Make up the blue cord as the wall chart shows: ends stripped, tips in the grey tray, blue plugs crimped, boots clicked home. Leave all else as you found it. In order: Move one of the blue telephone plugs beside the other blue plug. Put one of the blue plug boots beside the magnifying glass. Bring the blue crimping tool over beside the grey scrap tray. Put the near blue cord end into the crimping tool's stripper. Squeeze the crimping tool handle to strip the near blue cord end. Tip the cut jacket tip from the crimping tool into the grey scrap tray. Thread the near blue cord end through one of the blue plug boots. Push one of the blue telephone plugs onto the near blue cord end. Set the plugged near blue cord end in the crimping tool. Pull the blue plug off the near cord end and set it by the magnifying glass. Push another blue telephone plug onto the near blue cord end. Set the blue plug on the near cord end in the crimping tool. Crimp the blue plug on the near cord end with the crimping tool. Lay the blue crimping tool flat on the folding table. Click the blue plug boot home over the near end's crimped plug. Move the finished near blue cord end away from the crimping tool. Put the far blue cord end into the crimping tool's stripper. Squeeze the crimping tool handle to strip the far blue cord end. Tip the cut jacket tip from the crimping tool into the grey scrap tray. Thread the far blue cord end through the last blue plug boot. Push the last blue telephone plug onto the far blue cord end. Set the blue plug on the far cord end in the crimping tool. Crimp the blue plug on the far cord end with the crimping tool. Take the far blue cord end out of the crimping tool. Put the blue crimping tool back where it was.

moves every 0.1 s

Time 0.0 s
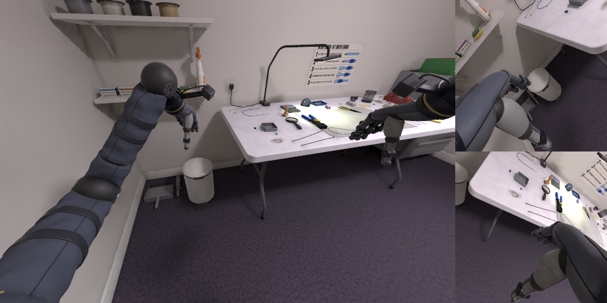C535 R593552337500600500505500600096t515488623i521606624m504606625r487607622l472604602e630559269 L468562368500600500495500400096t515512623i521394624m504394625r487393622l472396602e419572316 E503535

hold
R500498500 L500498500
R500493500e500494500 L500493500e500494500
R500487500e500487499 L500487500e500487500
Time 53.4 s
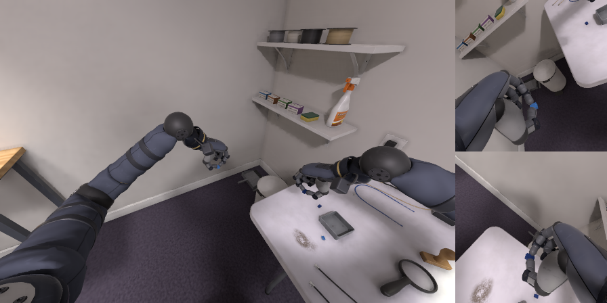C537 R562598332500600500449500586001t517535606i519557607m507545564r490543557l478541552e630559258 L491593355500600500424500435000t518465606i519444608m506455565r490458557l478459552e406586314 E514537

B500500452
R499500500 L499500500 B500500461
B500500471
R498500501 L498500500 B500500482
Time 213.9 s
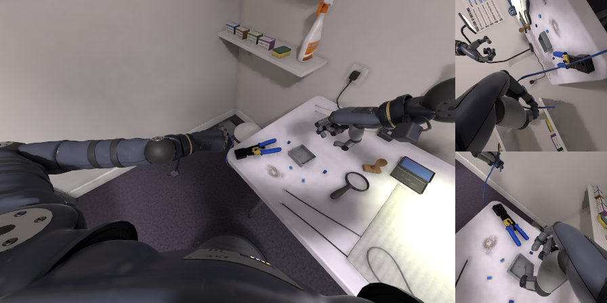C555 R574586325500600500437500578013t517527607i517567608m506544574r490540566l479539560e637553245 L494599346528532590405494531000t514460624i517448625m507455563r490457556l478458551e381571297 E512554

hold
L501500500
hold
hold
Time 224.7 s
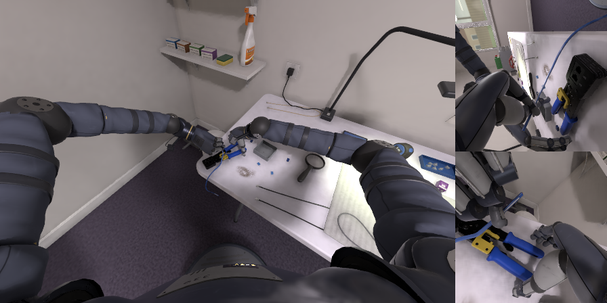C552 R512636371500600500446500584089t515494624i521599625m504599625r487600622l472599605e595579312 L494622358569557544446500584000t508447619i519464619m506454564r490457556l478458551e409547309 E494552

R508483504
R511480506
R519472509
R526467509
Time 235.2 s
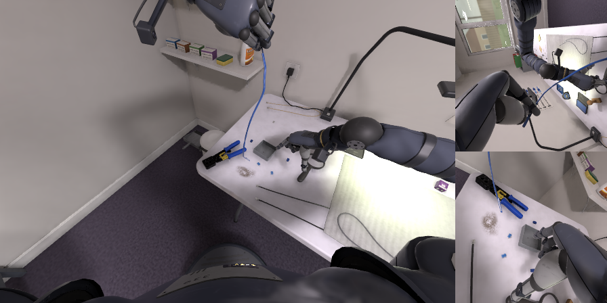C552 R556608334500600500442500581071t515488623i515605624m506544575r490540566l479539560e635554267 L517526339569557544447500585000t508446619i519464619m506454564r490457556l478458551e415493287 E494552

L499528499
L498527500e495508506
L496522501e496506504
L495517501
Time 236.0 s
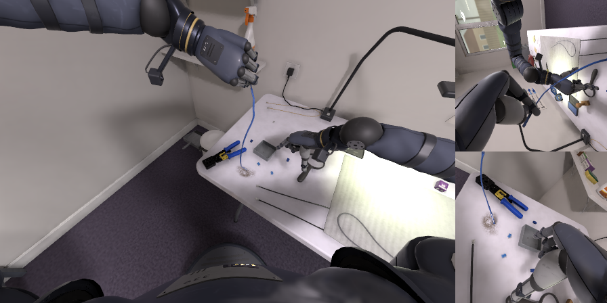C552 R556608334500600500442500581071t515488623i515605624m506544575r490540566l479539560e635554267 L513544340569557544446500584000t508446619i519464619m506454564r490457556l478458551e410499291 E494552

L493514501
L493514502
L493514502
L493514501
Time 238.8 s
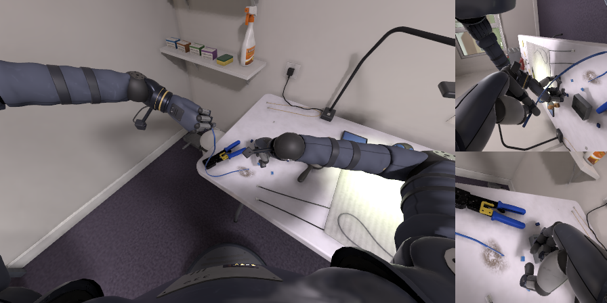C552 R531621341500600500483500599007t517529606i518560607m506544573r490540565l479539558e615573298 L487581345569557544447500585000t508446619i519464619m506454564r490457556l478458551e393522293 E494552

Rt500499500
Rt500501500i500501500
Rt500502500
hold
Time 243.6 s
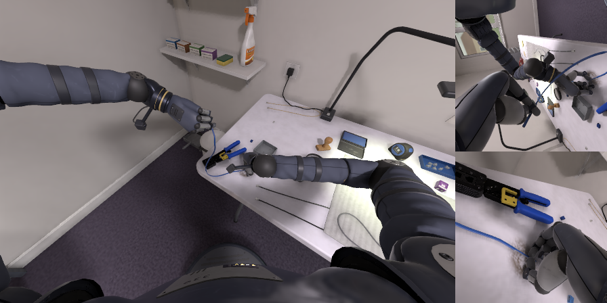C552 R521644342500600500488500599000t518538607i519552608m506544574r490540566l478539560e604586302 L487581345569557544447500585000t508446619i519464619m506454564r490457556l478458551e392522293 E494552

Rt500502498i500497498m500500498r500501498l501500498
Ri501496498m500500497r500500497
Rt501504498m500500497r500500497l501500497
Rm500500497r500500497
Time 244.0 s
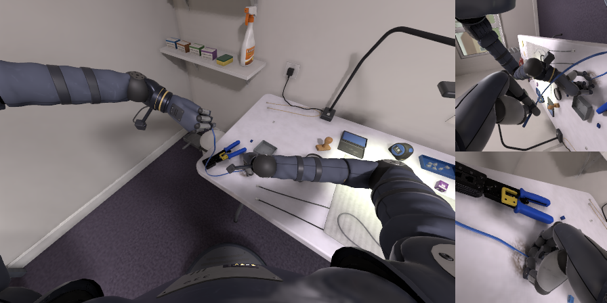C552 R521645342500600500488500599000t518538606i519552607m506544571r490540564l479539557e604586302 L487581345569557544447500585000t508446619i519464619m506454564r490457556l478458551e392522293 E494552

Rm500500497r500500497l500500497
Rm500500497r500500497
Rm500500497r500500497l500501498
hold
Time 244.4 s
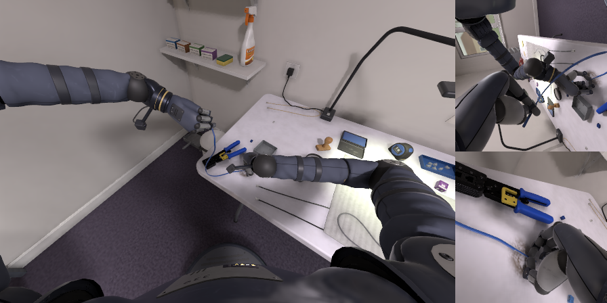C552 R521645342500600500488500599000t518538606i520552607m506544567r490540560l479539554e604586302 L487581345569557544447500585000t508446619i519464619m506454564r490457556l478458551e392522293 E494552

R500498500m500500497r500501498l500501498
R500494500
R500491500
R500491500i500496498m500501500r499501499l500501499
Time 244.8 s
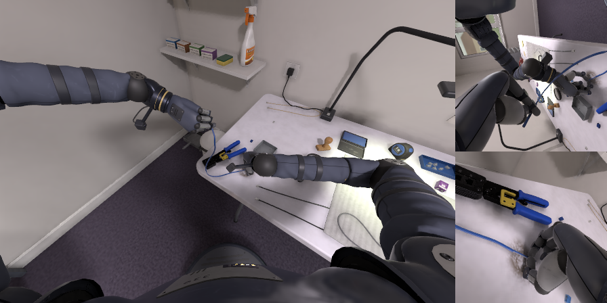C552 R521642342500600500488500599000t518538606i520552608m506544564r491541558l479540552e604586302 L487581345569557544447500585000t508446619i519464619m506454564r490457556l478458551e392522293 E494552

R500489500
R500486500
R500488500
R499494500
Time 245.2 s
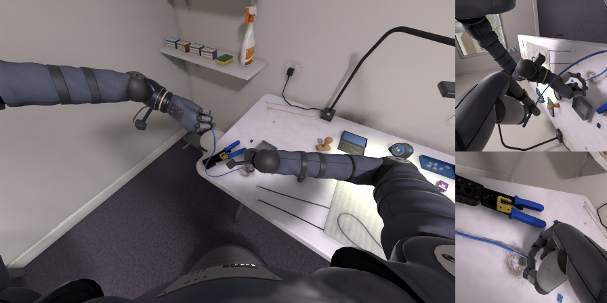C552 R521637342500600500488500599000t518538606i519552608m507545565r490542557l478541552e604584303 L487581345569557544447500585000t508446619i519464619m506454564r490457556l478458551e392522293 E494552

hold
R500500500
hold
R500495500 L499506496
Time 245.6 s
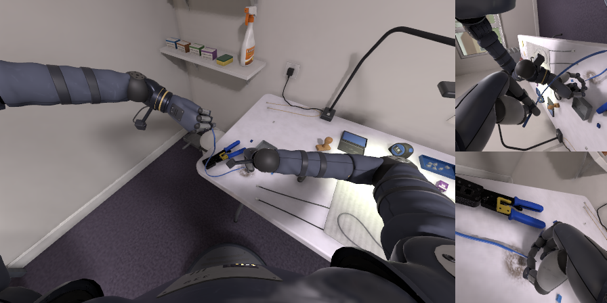C552 R521637342500600500488500599000t518538606i519552608m507545565r490542557l478541552e604584303 L487581345569557544447499584000t508446619i519464619m506454564r490457556l478458551e392522293 E494552

R500486500 L497518489
R500479500 L495527484
R500477501 L494529482
R500478501500500501500e502488504 L494528482
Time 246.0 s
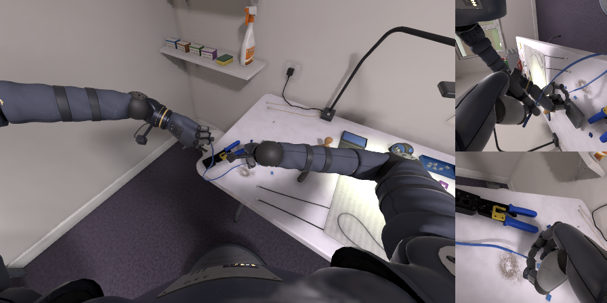C552 R521628342500600500488500599000t518538606i519552608m507545565r490542557l478541552e605581304 L485592338569557544447500584000t508446619i519464619m506454564r490457556l478458551e389527292 E494552

R501479503500500503500 L495528483
R502480504499500505500 L496529484
R503480506499500508500t500503499i501495497r500501500 L497529485
R503481507499500510500 L499527488
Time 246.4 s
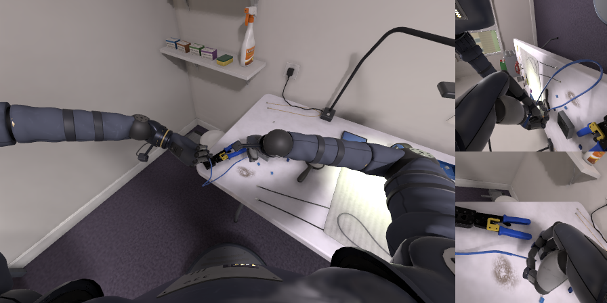C552 R522620345490600499488500599000t518538606i519551608m507545565r490542557l478541552e608577303 L483605331569557544446500584000t508446619i519464619m506454564r490457556l478458551e385534291 E494552

R504481507498500511500 L502523493
R504481508498500511500 L506521497
R504481509499500511500 L508521499
R503482508499500511500 L509522500e510513511
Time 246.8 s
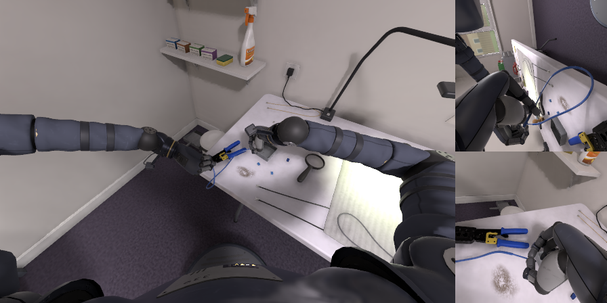C552 R523611348474597497488500599000t518538607i519551608m507545565r490542557l478541552e614573299 L486614330569557544447500585000t508446619i519464619m506454564r490457556l478458551e386540294 E494552

R503482508499500511500 L509522501
R504481508499500511500 L509521501
R504481508498500511500 L508521501
R503482508498500511500e509490492 L509521500
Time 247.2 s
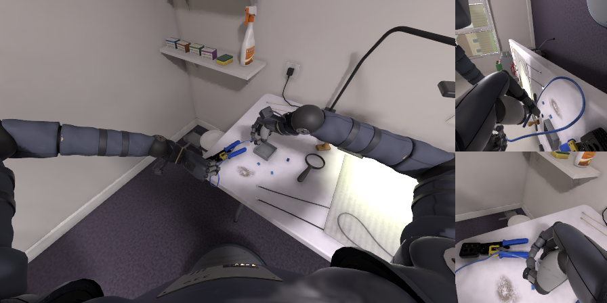C552 R523603351459591494488500599000t518538607i519551608m507545565r490542557l478541552e619570295 L490624331569557544447500585000t508446619i519464619m506454564r490457556l478458551e390546298 E494552

R503482508499500511500 L509521500
R503486506499501508500 L506517500
R502493503 L502508500
R500498500500500501500
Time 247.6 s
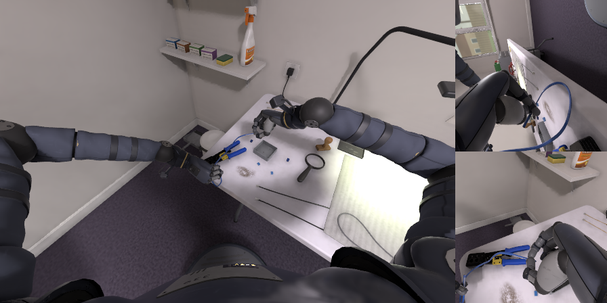C552 R524598354451587494488501599000t518538607i519551608m507545565r490542557l478541552e621567292 L492629331569557544447500585000t508446619i519464619m506454564r490457556l478458551e393552300 E494552

hold
hold
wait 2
R499501499 L500500500
hold
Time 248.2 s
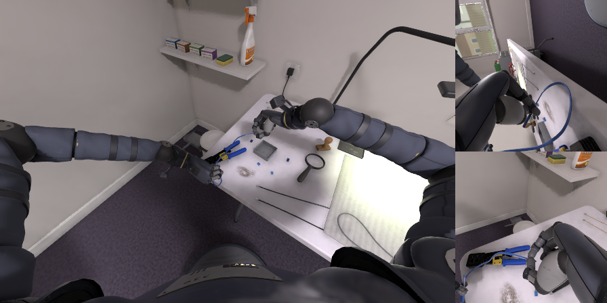C552 R524598353450587494488500599000t518538607i519551608m507545565r490542557l478541552e621568292 L492629331569557544446500584000t508446619i519464619m506454564r490457556l478458551e393552300 E494552

hold
R500500500
hold
Lt508490496i501506497
Lt508503502i499494503m500501501r500501502l500501501
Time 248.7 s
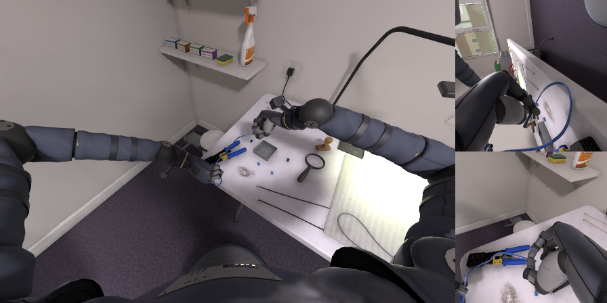C552 R524598353450587494488500599000t518538607i519551608m507545565r490542557l478541552e621568292 L492629331569557544447500584000t508446619i519464620m506454564r490457556l478458551e393552300 E494552

Lt504526506i496470507m500503505r500502506l500501503
Lt503541506i496455507m500502509l501502506
Lt504543506i496454507l500501505
Lt511549505i497456503m500500505r500500502l500501502
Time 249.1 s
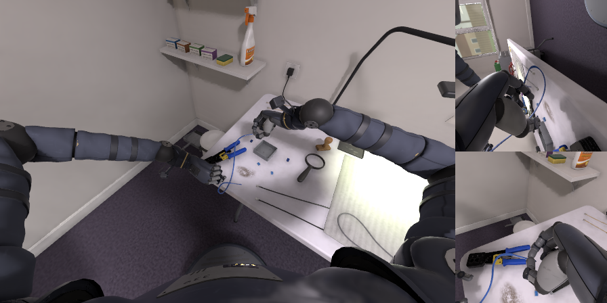C552 R524598353450587494488500599000t518538607i519551608m507545565r490542557l478541552e621568292 L492629331569557544447500584029t511483625i516422626m506456572r490459562l478460557e393552300 E494552

Lt506518499i499485498m500500502r500500502l500500502
Lt503504500i500497500m500500502
Lt501496501i500502501r500500502
Lt500496501r500500502l500500501
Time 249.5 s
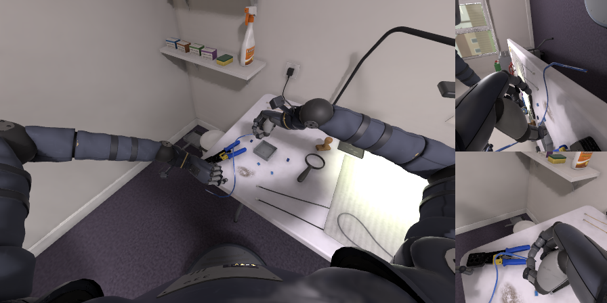C552 R524598353450587494488500599000t518538607i519551608m507545565r490542557l478541552e621568292 L492629331569557544447500585042t516492625i515415625m506456574r490459564l478460558e393552300 E494552

hold
Li500501500r500500501
Ll501501501
hold
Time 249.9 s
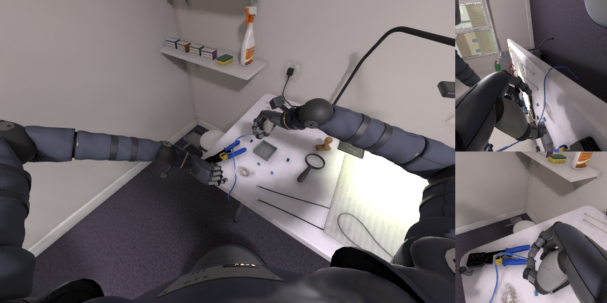C552 R524598353450587494488500599000t518538607i519551608m507545565r490542557l478541552e621568292 L492629331569557544447500584040t515490625i515416625m506456574r490459566l479461560e393552300 E494552

hold
hold
L496494497
L492488495
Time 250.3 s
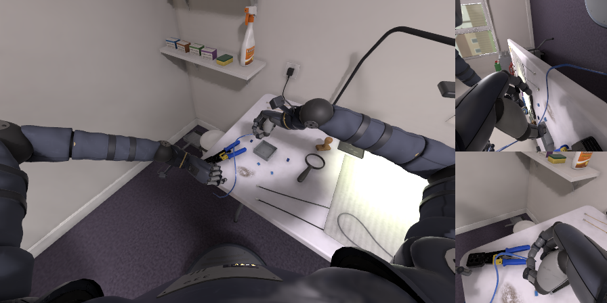C552 R524598353450587494488500599000t518538607i519551608m507545565r490542557l478541552e621568292 L491628330569557544447500585039t515490625i515416625m506456574r490460566l479461560e392551299 E494552

L490485494
L490486493
L490486494
L490486494
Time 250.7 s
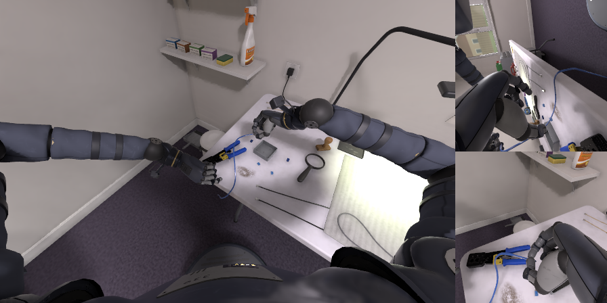C552 R524598353450587494488500599000t518538607i519551608m507545565r490542557l478541552e621568292 L486621327569557544446500584039t515490625i515416625m506456574r490460566l479461560e388546295 E494552

L490486494
L491487494
L495492496
hold
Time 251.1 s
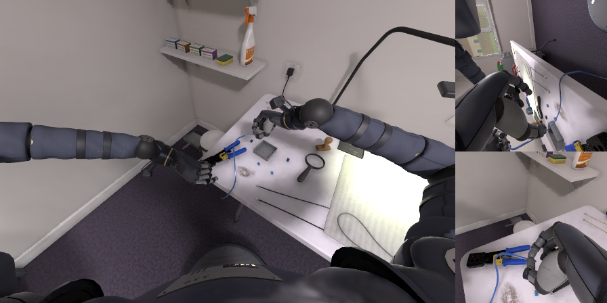C552 R524598353450587494488500599000t518538607i519551608m507545565r490542557l478541552e621568292 L483617325569557544446499584039t515490625i515416625m506456574r490460566l479461560e384542292 E494552

L500500500
hold
hold
hold
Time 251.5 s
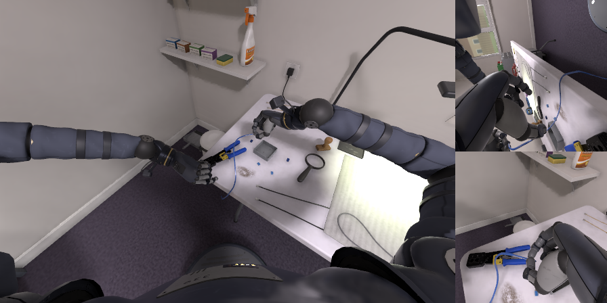C552 R524598353450587494488500599000t518538607i519551608m507545565r490542557l478541552e621568292 L483617325569557544447500585039t515490625i515416625m506456574r490460566l479461560e384542292 E494552

hold
hold
hold
hold
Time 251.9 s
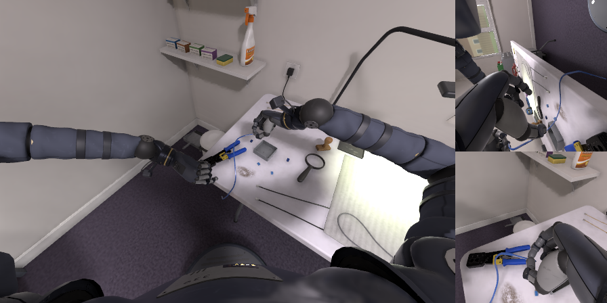C552 R524598353450587494488500599000t518538607i519551608m507545565r490542557l478541552e621568292 L483617325569557544447500584039t515490625i515416625m506456574r490460566l479461560e384542292 E494552

L500499500499499499500t500502500
L499493500494495498500t500494500i500509500
L498487501488491496500t500491500i500512500
L499485501486489495500t500490500i500512500
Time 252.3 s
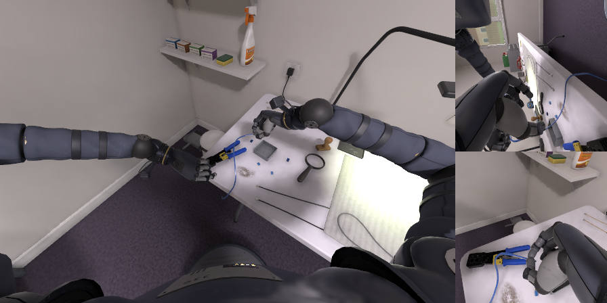C552 R524598353450587494488500599000t518538607i519551608m507545565r490542557l478541552e621568292 L483613326567560543439512578028t515484625i515425626m506456574r490460566l479461560e383542290 E494552

L499485501486488495500t500490500i500505500
L499484502486488495500t500491500i500505500
L499484502486489494500t500498499i500505499m500500499l500500499e495497493
L499484503486489494500t500494498i501511498m500500497r500500498l500500498e495497493
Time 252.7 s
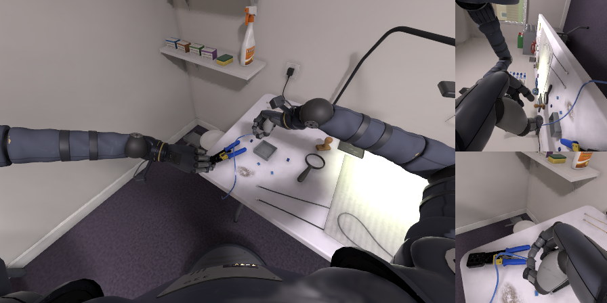C552 R524598353450587494488500599000t518538607i519551608m507545565r490542557l478541552e621568292 L483607326565563542430530564017t516476625i516431625m506456574r490460566l479461560e380541286 E494552

L499485503486488495500t500497499i500502499m500501500r499500500l500499500
L499484503486488495500t500494499i500503499m500500499r500500499l500499499
L500484503486489495500t500492499i500504499m500500497r500500497l500500498
L501485504486488495500t499502501i499498501m500500501r500500501l500500501
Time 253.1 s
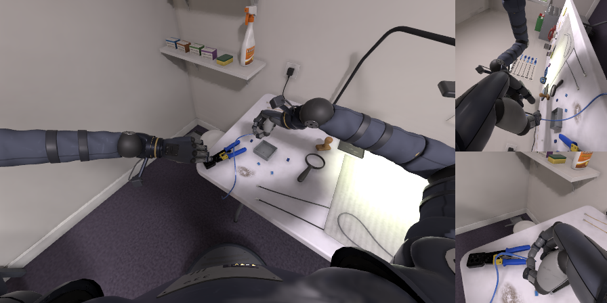C552 R524598353450587494488500599000t518538607i519551608m507545565r490542557l478541552e621568292 L482600328563568539422549540006t516468623i516438624m506457571r490460563l479461557e377540283 E494552

L501485504486488494500t500499500i500501500m500500501r500500501l500500501
L501485505487489494500t499505501i499495501m500500502r500500502l500500502
L502485505487489495500t500503501m500500502r500500501
L502486506486488495500
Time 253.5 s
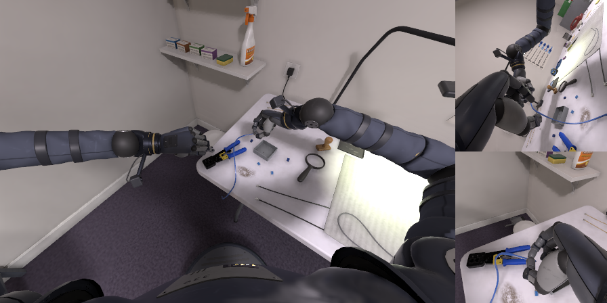C552 R524598353450587494488500599000t518538607i519551608m507545565r490542557l478541552e621568292 L483593330562571535422561514013t515473624i515433625m506457574r490460566l478461560e375540280 E494552

L503486507486488495500
L504487507486488495500
L504487508486488494500
L505488508486489494500
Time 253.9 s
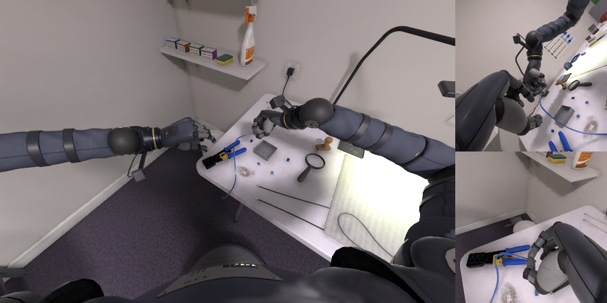C552 R524598353450587494488500599000t518538607i519551608m507545565r490542557l478541552e621568292 L485588333562573530427567486014t515473625i515433625m506457575r490460566l478461560e374542278 E494552

L506489509486489495500
L507491510486488495500
L508492511486488495500
L508493511487488495500
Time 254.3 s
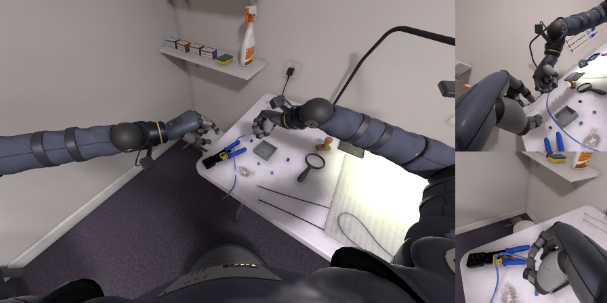C552 R524598353450587494488500599000t518538607i519551608m507545565r490542557l478541552e621568292 L488584337562574525437566460014t515473625i515433625m506457575r490460566l478461560e374548279 E494552

L509494511487489495500
L510496510486489495500
L511498511486488494500
L510500511487487494500
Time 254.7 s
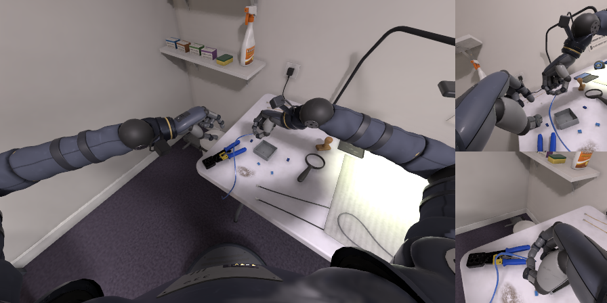C552 R524598353450587494488500599000t518538607i519551608m507545565r490542557l478541552e621568292 L493583342564574520451560436014t515473625i515433625m506457575r490460566l478461560e377564282 E494552

L510500511487488495500
L512501510486488495500
L513503509486488495500
L512505508487488495500
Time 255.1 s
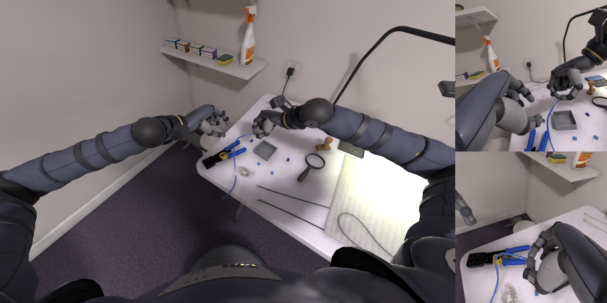C552 R524598353450587494488500599000t518538607i519551608m507545565r490542557l478541552e621568292 L498584346567573516469547418014t515473625i515433625m506457575r490460566l478461560e384575286 E494552

L512505508487488495500
L512506507486489495500
L512507506486489495500
L512508506486488495500
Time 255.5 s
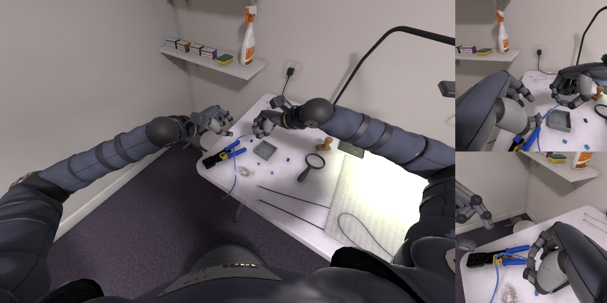C552 R524598353450587494488500599000t518538607i519551608m507545565r490542557l478541552e621568292 L503587349570570513487530405014t515473625i515433625m506457575r490460566l478461560e392582291 E494552

L512508505486488495500
L511509504486488495500
L511509504486489495500
L512509503486489495500e520508508
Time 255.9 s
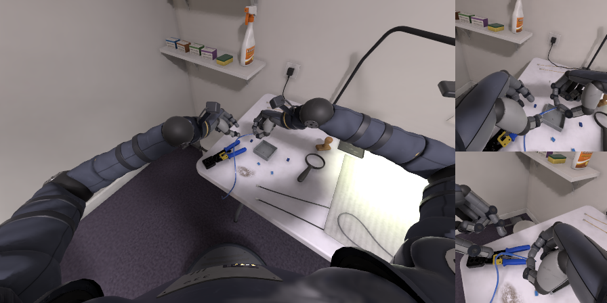C552 R524598353450587494488500599000t518538607i519551608m507545565r490542557l478541552e621568292 L508590351574567510506509401014t515473625i515433625m506457575r490460566l478461560e401588294 E494552

L511509502487489496500e520506508
L507506501492493498500e513504505
hold
hold
